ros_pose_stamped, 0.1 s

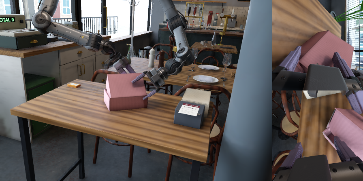R 275 114 939, 15 64 -75, 93 -35 -11, 90. L 434 130 921, 7 -83 -56, -45 -53 72, 90. Camera 1487 -93 1305, -92 18 -34, 17 98 5
right_pose: {position: {x: 0.2747, y: 0.1142, z: 0.9387}, orientation: {x: -0.781, y: -0.516, z: -0.256, w: 0.242}}
right_gripper: {position: 0.0900}
left_pose: {position: {x: 0.4337, y: 0.1301, z: 0.9208}, orientation: {x: 0.862, y: -0.190, z: 0.141, w: 0.449}}
left_gripper: {position: 0.0903}

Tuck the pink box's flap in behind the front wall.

right_pose: {position: {x: 0.2720, y: 0.1144, z: 0.9287}, orientation: {x: -0.780, y: -0.517, z: -0.255, w: 0.243}}
right_gripper: {position: 0.0901}
left_pose: {position: {x: 0.4307, y: 0.1274, z: 0.9167}, orientation: {x: 0.853, y: -0.224, z: 0.160, w: 0.444}}
